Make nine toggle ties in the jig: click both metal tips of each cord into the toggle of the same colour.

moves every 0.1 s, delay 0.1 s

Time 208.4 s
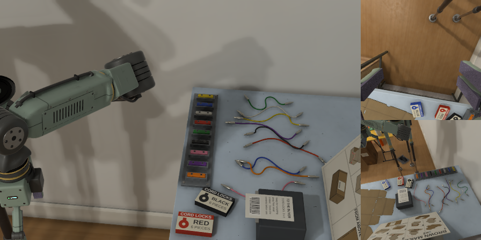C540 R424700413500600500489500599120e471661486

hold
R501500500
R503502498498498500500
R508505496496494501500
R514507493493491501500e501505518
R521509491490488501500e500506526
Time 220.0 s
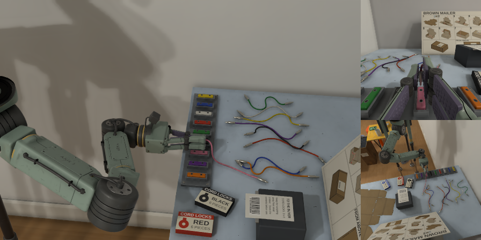C540 R513735514599500489489501401007e463711434

hold
R500503500
R500507499500499501500
R500508500
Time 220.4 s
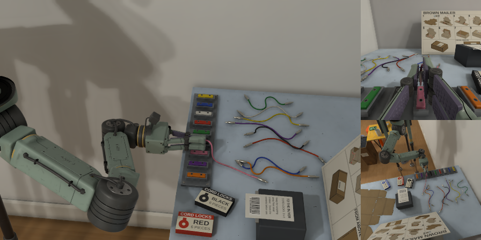C540 R513736514599500489489501401007e463711434

R500507500
R500509500e497511500
R500511500e495515498
R500512500e495514498
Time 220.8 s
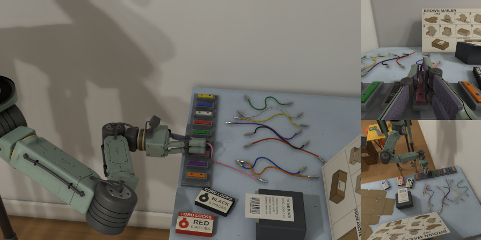C540 R513739513599499490490501401007e462713434

R500513500e495513498
Re496510499
hold
R500507500
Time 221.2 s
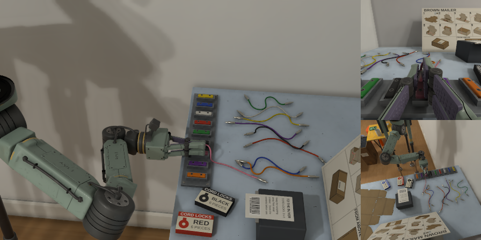C540 R513741513599498490490501401007e460718433

hold
hold
hold
hold
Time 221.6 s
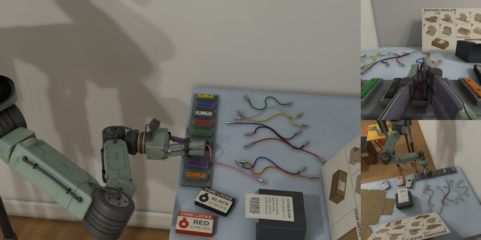C540 R513741513599498490490501401007e460718433

hold
hold
hold
hold
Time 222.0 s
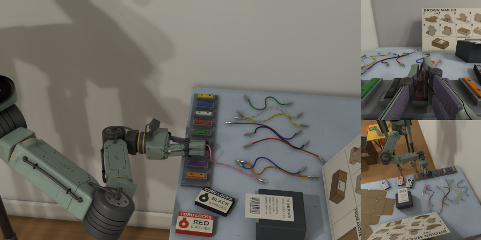C540 R513741513599498490490501401007e460718433

hold
R500504500e497506499
R500501500500500502513e495508496
R499500500e497505499
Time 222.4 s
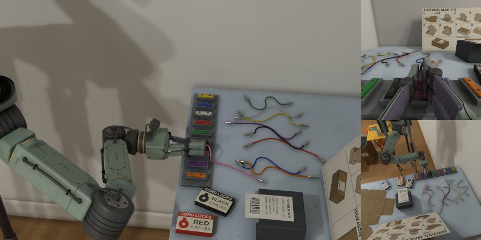C540 R513741514599499490490501401007e460719433

Re499502500
hold
hold
hold
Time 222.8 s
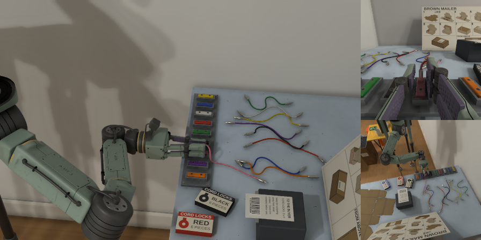C540 R513741513599500490490501401020e459720432

hold
hold
hold
hold
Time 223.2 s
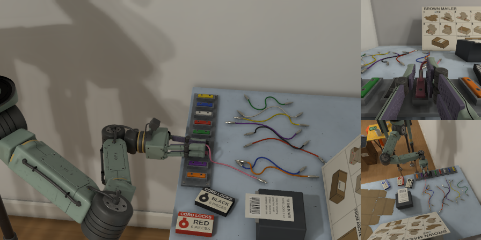C540 R513741514599500490490501401020e459720432

hold
hold
hold
hold
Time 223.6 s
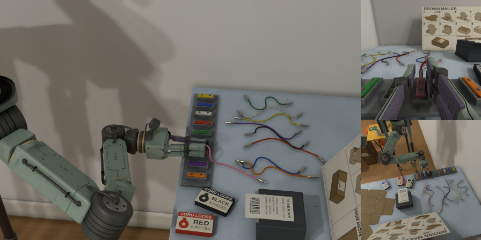C540 R513741514599500490490501401020e459720432

hold
hold
hold
hold
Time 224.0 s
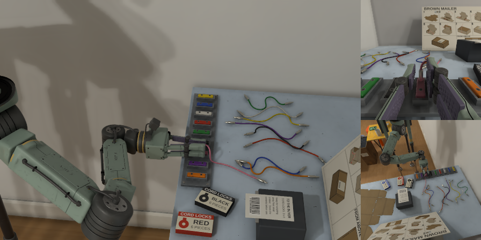C540 R513741514599500490490501401020e459720432

hold
R499499500
R494496501500500503500
R489491501501501507500
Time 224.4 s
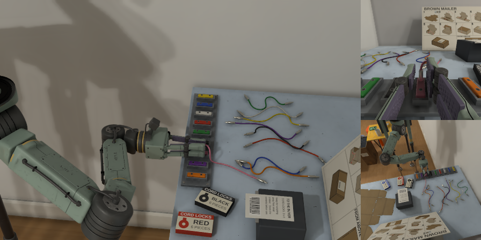C540 R512741514599501490490501401020e459720432

R493481500508502518500
R500472499517503526500
R506473498530507525500
R511482497540514520500
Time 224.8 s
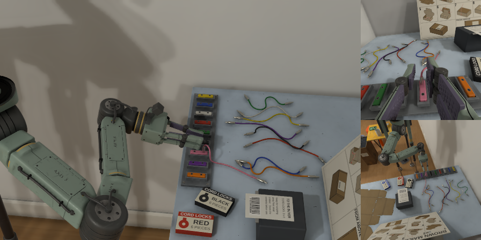C540 R510731513595530489484515402020e457722430

R516490496545520516500
R516493495544524514516
R516495494542528513500
R516496494539531513500e511502521
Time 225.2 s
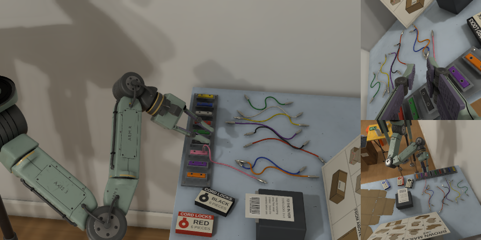C540 R517727512580559491449561439023e456739441

R516497494537533512500e515475501
R517496492536536511500e514468492
R517498492534538512500e512471493
R516499492531539512500e511474498
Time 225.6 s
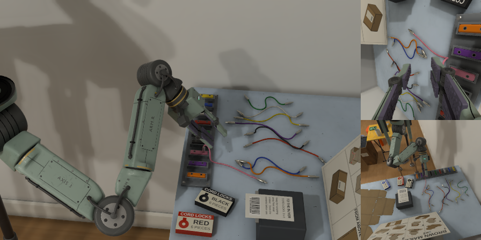C540 R524726509563577493423563510036e461734445

R516499491529541512500e510476501
R517499491527543512500e509477501
R518500491524543512500e509478503
R518501490521545512500e508476502
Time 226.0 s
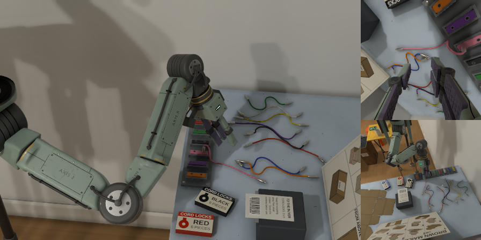C540 R531726505543590495441532575036e466723445

R519502489519547513500e508466499
R519503489516548513500e506457495
R520505488513548512500e505455497
R522508487510548513500e505454503
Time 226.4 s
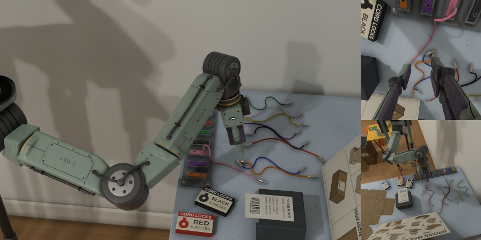C540 R539727501521598497503502600036e469709445

R523512487507546513500
R523513487505540511500
R520515489503528507500
R514513492501514503500
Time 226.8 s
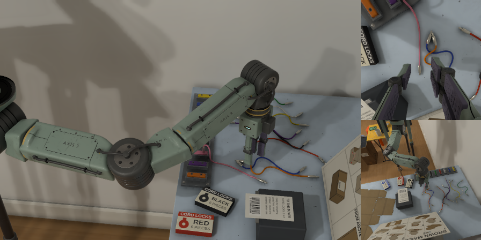C540 R549732495501600500562499578036e473697451

R507507496
Re498483496
hold
R499500499499500500500
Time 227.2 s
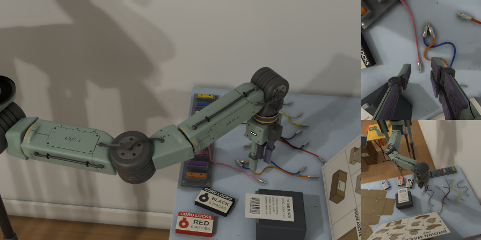C540 R552734493500600500567500574036e473695454

hold
R501502500500499500482
R505508495500496500500
R510516491500493500500
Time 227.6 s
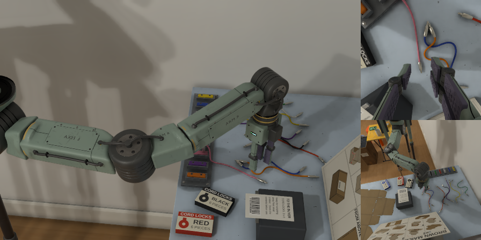C540 R552735493500600500567500575033e473693454

R513520489500492500500
R512521489500492500500
R507521493500494500500
R503519498
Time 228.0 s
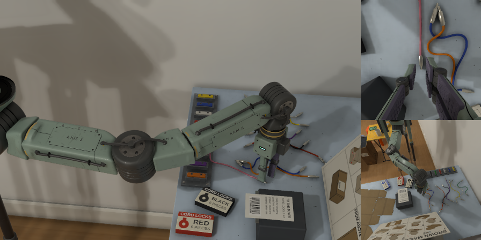C540 R557744489499600500558500582018e474696456

R501513500
R499508501
R494503503
R489502507500500500500
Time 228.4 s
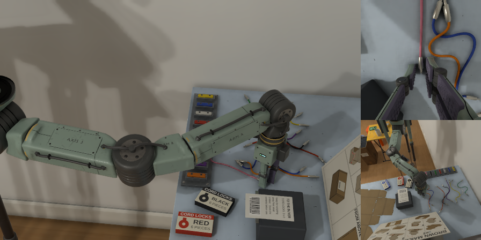C540 R557748489500600500557500582018e474699456

R487502509e495502488
R487502509
R492502506
hold
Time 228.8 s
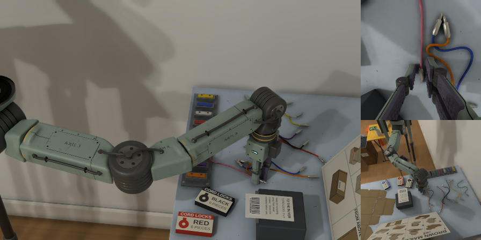C540 R552748492500600500557500582018e473700452

R499502501
hold
hold
hold
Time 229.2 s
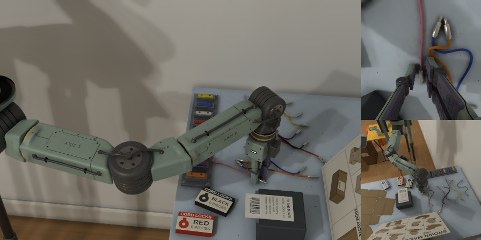C540 R552748492500600500557500582018e472700451

hold
hold
hold
hold
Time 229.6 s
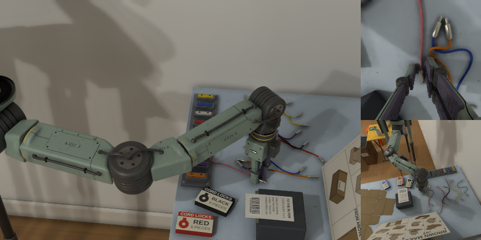C540 R552748492500600500557500582018e472700451

hold
hold
hold
hold
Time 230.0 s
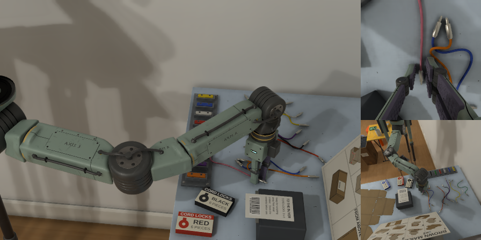C540 R552748492500600500557500582018e472700451

hold
hold
R500503501500500500491
R500503501500500500491
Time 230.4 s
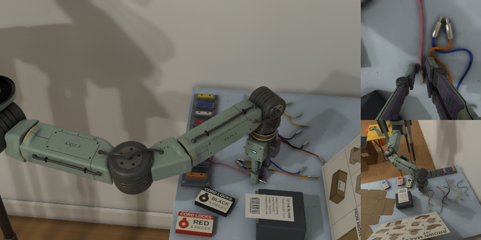C540 R552748492500600500557500582018e472700451

R500503501500500500491
R500503500500500500494
hold
hold
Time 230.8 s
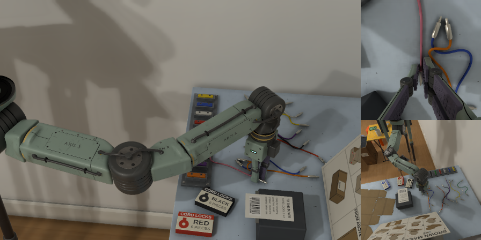C540 R552748492500600500557500582007e472700451

hold
hold
R499496500500499500500
R497489501499496499500
R494481503498484493500
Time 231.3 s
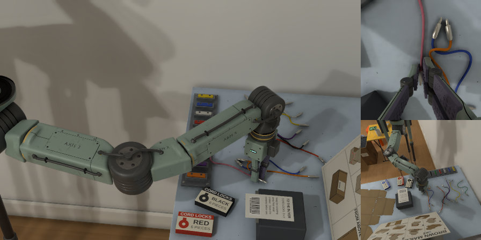C540 R552747493500600500555500583007e472700451

R490478506496470488500
R486479508493460485500e485492468
R484482510490456483500e483491467
R482485510486454483500e482492469
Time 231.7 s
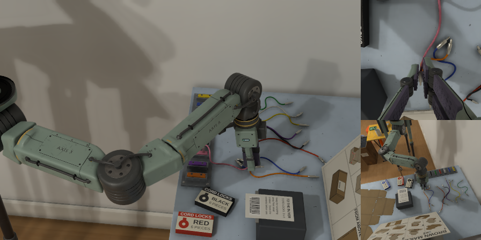C540 R547738495520598497511501599007e468698442

R482487510483454483500e484490475
R481489510479455484500e483487476
R482491510476458484500e485484481
R482490511473460484500e487478486
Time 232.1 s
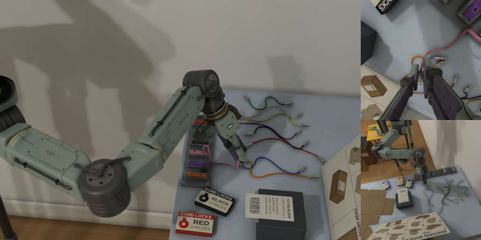C540 R539733500548587494451533581007e461693430

R482492510470461485500e488477489
R483493510467464485500e490472493
R482494510465466485500e492467499
R481494510462469485500e495464505
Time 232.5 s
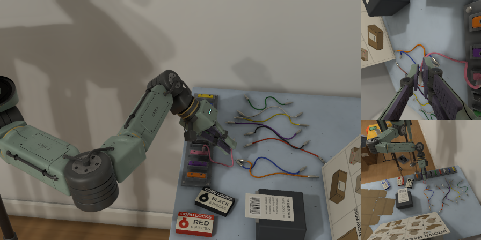C540 R531729504572569491434572521007e456683425

R481494509460471485500e499468512
R481495510457474486500e506484515
R481495510456478486500e511495516
R481496509455482485500e515500521
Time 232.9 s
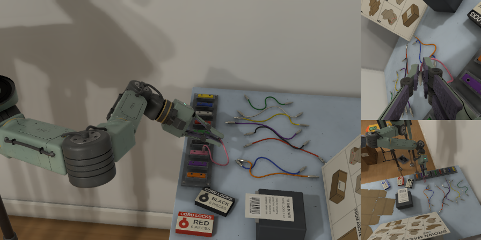C540 R523727508589545490457574449007e455671429

R481496509453485485500e518499527
R479499510451488485500e522495538
R479502509454492485500e523483554
R479510508466496488500e522492554
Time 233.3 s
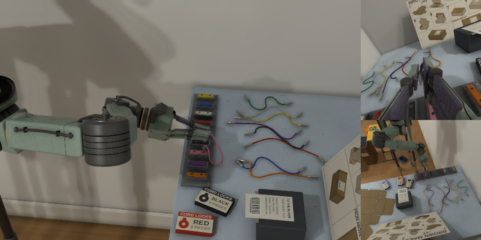C540 R514726512598515489485526405007e463669440

R480519507480499492500e520497557
R487522504490500495500e514492560
R495518502e507488551
R499512500e502493530
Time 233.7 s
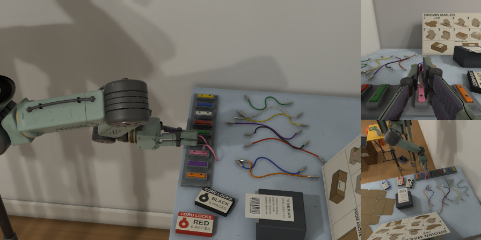C540 R507733515600500490490500400007e471665465

hold
hold
hold
R499504500e500499507
